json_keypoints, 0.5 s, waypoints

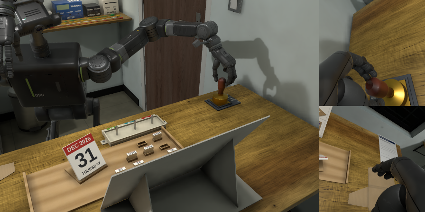R 435 19 1144, 0 0 -100, 100 0 0, 96, tips 15 -12 123, 21 106 124, 4 106 125, -13 107 122, -28 104 102. L 197 745 933, 0 0 -100, -75 -67 0, 39, tips 15 -20 124, 23 -75 125, 7 -74 126, -10 -41 60, -22 -40 54. Base. Camera 1247 350 1475, -85 10 -52, 12 99 0
{"right": {"points": [435.1, 19.6, 1263.9, 376.8, 19.4, 1144.1, 492.8, 19.4, 1143.8], "thumb": [15.0, -12.0, 123.1], "index": [21.1, 105.6, 124.2], "middle": [4.0, 106.3, 125.3], "ring": [-12.5, 106.7, 121.6], "little": [-28.1, 104.4, 102.2]}, "left": {"points": [197.7, 744.9, 1053.2, 175.2, 725.8, 933.2, 219.3, 765.1, 933.2], "thumb": [15.4, -20.3, 124.4], "index": [23.1, -74.7, 125.4], "middle": [6.6, -73.9, 125.6], "ring": [-10.3, -40.8, 60.5], "little": [-22.0, -40.4, 54.3]}, "base": [0.0, 0.0, 0.000]}

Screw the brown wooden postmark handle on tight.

{"right": {"points": [436.1, 20.2, 1263.5, 377.9, 20.2, 1143.6, 493.9, 20.2, 1143.4]}, "left": {"points": [197.9, 746.4, 1053.9, 203.1, 716.7, 934.0, 193.7, 775.5, 933.8], "thumb": [15.6, -20.1, 124.5], "index": [24.1, -74.6, 125.4], "middle": [6.6, -74.1, 125.6], "ring": [-10.3, -40.7, 64.5], "little": [-21.5, -40.1, 58.3]}, "base": [0.0, -0.4, 0.000]}
